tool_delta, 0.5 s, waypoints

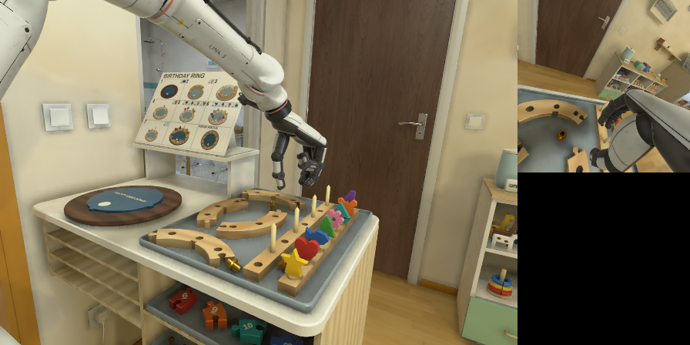R 102 210 774, -3 100 3, 88 1 48, 56, tips 21 28 177, 34 104 178, 9 105 178, -14 57 94, -31 56 85. Base. Camera 326, 1 24 97, 100 -4 0

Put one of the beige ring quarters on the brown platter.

R574561549498502509501t500499500i500501500m500500500r500500500l500500500 B500500500
